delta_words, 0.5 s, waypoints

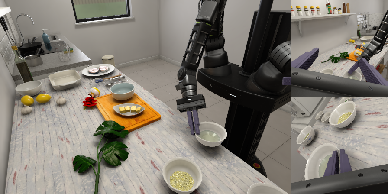R 173 472 525, 1 58 -82, -89 38 26, 7. L 410 224 433, -97 7 23, 23 39 89, 110. Camera 1394, -3 50 86, 100 5 0

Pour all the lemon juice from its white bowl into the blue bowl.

R left 3 up 31 away 4 tipaway 0 close 7 L right 0 tipaway 0
